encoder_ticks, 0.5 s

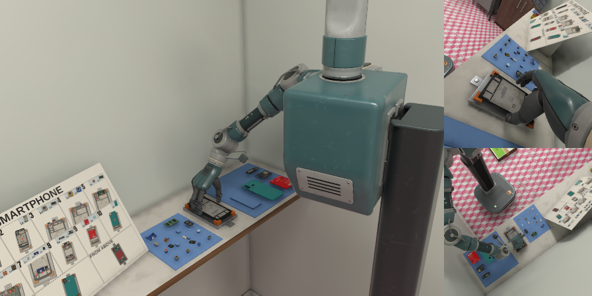R joints 76 44 -120 67 -31 39 85, 548 -205 888, 1 1 -100, 18 98 2, 78, tips 15 0 124, 24 93 125, 6 93 125, -10 41 64, -22 40 57. Torso joints 860. Base. Camera -190 711 1630, 54 -74 -41, -82 -57 -5
2911,2550,688,2811,1697,2493,3011,78,15,0,124,24,93,125,6,93,125,-10,41,64,-22,40,57,860,0,0,2048

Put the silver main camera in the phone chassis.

2935,2561,678,2836,1688,2494,3031,78,15,1,124,24,93,125,6,93,125,-10,40,65,-22,40,58,860,0,0,2048
